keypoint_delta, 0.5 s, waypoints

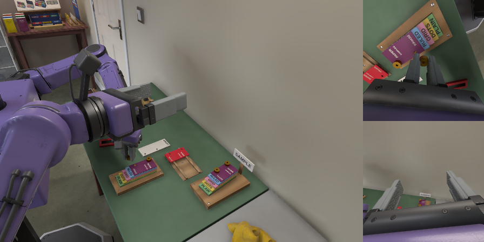R -29 220 382, 73 7 68, 67 -20 -71, 94. L -170 619 622, -1 100 0, -97 -1 23, 19. Base. Camera 708, 2 59 81, 100 -4 0

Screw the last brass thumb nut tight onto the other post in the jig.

R500500500499500500499500500 L519493494520501496484501504 B500500500
